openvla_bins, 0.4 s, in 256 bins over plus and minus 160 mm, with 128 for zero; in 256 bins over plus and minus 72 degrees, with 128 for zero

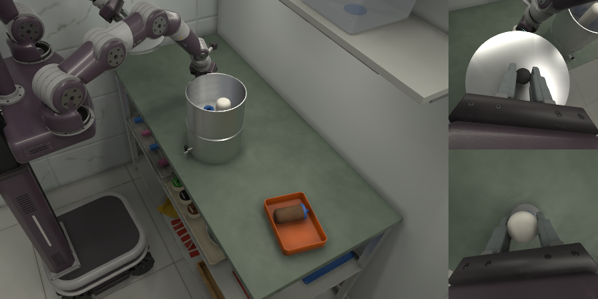R -71 -277 1556, 9 33 94, 95 26 -19, 47. L -317 -428 1348, 64 53 56, -1 73 -68, 27. Base. Camera 1051, 4 -68 -73

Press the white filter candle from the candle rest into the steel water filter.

129 102 96 132 129 127 102 128 128 128 128 128 128 1 128 128 128
